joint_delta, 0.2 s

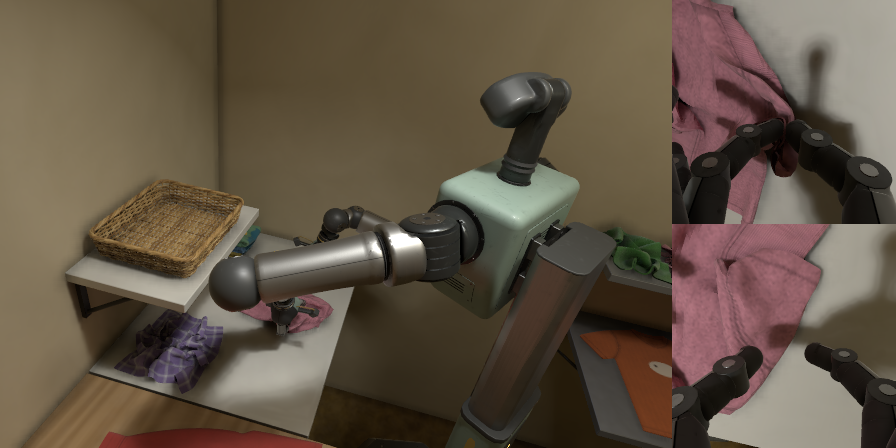R joints 25 -9 -14 72 -63 -82 120, 566 36 877, 16 22 -96, 77 -64 -2, 30, tips 0 -25 145, 23 102 130, 0 23 146, -23 99 132. L joints 71 60 -112 111 -35 -16 70, 449 221 866, 20 -32 -93, -48 80 -37, 0, tips 0 10 145, 23 -79 145, 0 -7 148, -23 -83 144. Torso joints 865. Base. Camera -250 872 1833, 56 -64 -53, -69 -71 13

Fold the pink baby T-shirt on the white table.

R565504479403503533436501t500500500i500502498m500500500r500504496 L500500500500500500499500t500469482i500500500m500545466r500495496 B500500500
